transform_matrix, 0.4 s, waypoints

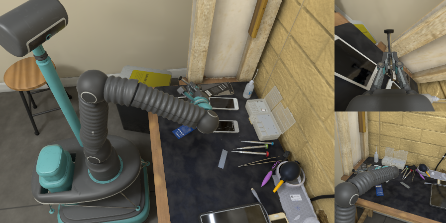R 488 103 75, -3 97 -25, 66 21 72, 8. Camera 301 -589 790, 8 62 -78, 99 -12 0
matrix: -0.752 0.659 -0.029 0.488 0.146 0.208 0.967 0.103 0.643 0.723 -0.252 0.075; gripper: 0.008

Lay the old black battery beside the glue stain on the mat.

matrix: -0.516 0.855 0.048 0.509 0.432 0.211 0.877 0.039 0.740 0.473 -0.478 0.089; gripper: 0.000
